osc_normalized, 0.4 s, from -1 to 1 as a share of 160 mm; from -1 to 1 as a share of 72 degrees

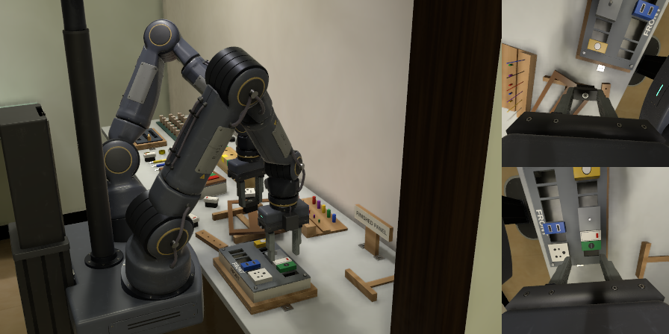R 364 -154 870, 0 0 -100, 100 0 0, 54. L 384 86 905, 0 1 -100, -99 -17 0, 43. Base. Camera -200 -1285 1576, 37 86 -36, 92 -40 -2

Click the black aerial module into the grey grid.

[0.000, 0.000, 0.000, 0.000, 0.000, 0.000, 0.02, -0.389, -0.438, -0.107, -0.001, 0.000, -0.094, 0.40, 0.000, 0.000, 0.000]
